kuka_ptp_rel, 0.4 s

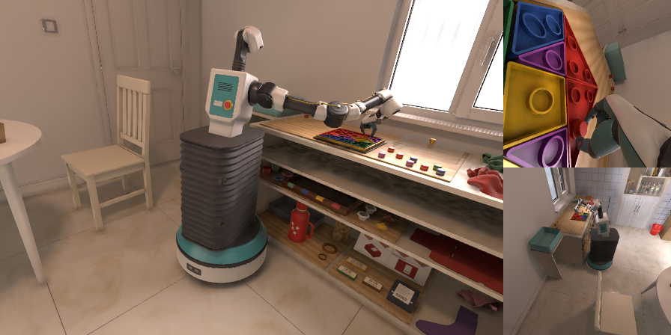R joints 44 77 58 107 -93 -108, 461 -651 853, 47 -11 -88, 27 96 2, 18, tips 16 25 125, 15 70 125, 7 45 64, -10 42 58, -21 41 52. Torso joints 160. Base. Camera -1127 -733 1215, 82 41 -40, 48 -88 7

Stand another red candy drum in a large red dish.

PTP_REL {A1 10.25, A2 -2.59, A3 2.49, A4 -7.29, A5 -5.41, A6 7.83}
GRIP(26.0)
SET_thumb({thumb_x -0.9, thumb_y -3.7, thumb_z 0.1})
SET_index({index_x 0.0, index_y 2.2, index_z 0.1})
SET_middle({middle_x 0.0, middle_y -1.0, middle_z 8.9})
SET_ring({ring_x 0.3, ring_y 0.5, ring_z 5.3})
SET_little({little_x -0.6, little_y 0.0, little_z 4.7})
